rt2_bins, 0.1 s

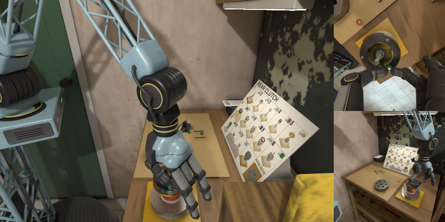R 469 -466 141, 3 -2 -100, 49 -87 3, 6, tips 0 -15 159, 30 95 176, 0 14 161, -30 95 176. Camera 329 -831 570, 31 83 -46, 93 -37 -4

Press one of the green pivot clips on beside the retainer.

0 128 128 128 128 128 128 248 128 125 130 128 128 128 128 133 131 128 128 128
